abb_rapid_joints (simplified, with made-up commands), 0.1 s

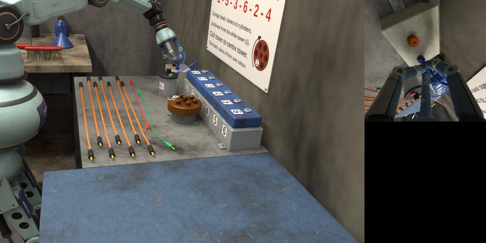R joints -36 69 38 -40 70 99, 664 306 112, 39 -43 -81, 53 -62 58, 4, tips 0 -5 143, 13 0 146, -9 7 146. Torso joints 322. Base. Camera 192 -1217 552, 30 86 -42, 95 -29 8
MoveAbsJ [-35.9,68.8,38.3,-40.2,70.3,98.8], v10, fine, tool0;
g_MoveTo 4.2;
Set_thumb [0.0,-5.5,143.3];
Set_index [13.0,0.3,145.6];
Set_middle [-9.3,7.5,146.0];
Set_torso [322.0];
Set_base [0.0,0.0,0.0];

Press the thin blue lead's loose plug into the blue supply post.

MoveAbsJ [-34.8,68.4,36.8,-36.2,70.7,95.5], v200, fine, tool0;
g_MoveTo 10.4;
Set_thumb [0.0,-9.5,143.3];
Set_index [16.5,2.8,145.5];
Set_middle [-12.9,9.5,145.9];
